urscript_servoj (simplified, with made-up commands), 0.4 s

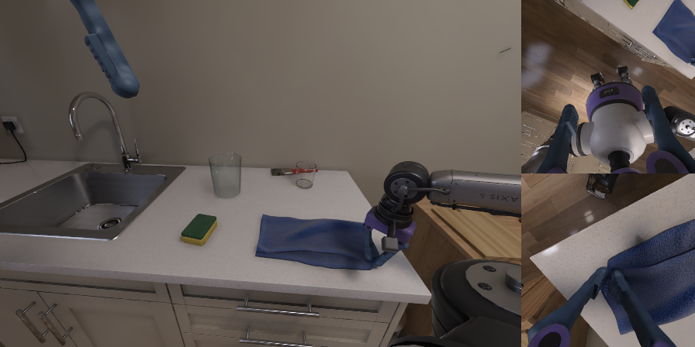R joints 73 125 -81 135 -87 76 -84, 208 -503 22, 5 1 -100, 100 8 5, 4. L joints 157 2 -105 72 -23 102 -112, 306 -31 416, 0 0 -100, 0 -100 0, 100. Torso joints 209. Camera 110 -59 421, 69 -58 -44, -64 -77 0
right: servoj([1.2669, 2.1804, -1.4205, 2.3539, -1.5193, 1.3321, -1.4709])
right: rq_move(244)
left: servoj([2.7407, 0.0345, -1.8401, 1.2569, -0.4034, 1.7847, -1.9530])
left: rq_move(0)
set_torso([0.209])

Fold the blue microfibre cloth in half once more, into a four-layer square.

right: servoj([1.2978, 2.0854, -1.2096, 2.3414, -1.3877, 1.5309, -1.5431])
right: rq_move(255)
left: servoj([2.7395, 0.0332, -1.8406, 1.2563, -0.4038, 1.7840, -1.9532])
